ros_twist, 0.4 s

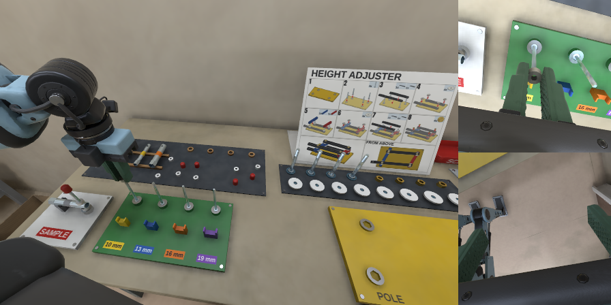R 322 -500 1098, 0 0 -100, 0 -100 0, 110. L 393 345 921, 0 0 -100, 19 -98 0, 15. Base. Head 18 43. Camera 217 26 1240, 70 23 -68, 31 -95 0

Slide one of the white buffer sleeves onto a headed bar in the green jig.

right_twist: {linear: {x: 0.000, y: 0.000, z: 0.000}, angular: {x: 0.00, y: 0.00, z: 0.00}}
right_gripper: {position: 0.110}
left_twist: {linear: {x: 0.000, y: 0.000, z: -0.099}, angular: {x: 0.00, y: 0.00, z: 0.00}}
left_gripper: {position: 0.000}
cmd_vel: {linear: {x: 0.000, y: 0.000}, angular: {z: 0.000}}
head: {pan: 0.00, tilt: 0.00}
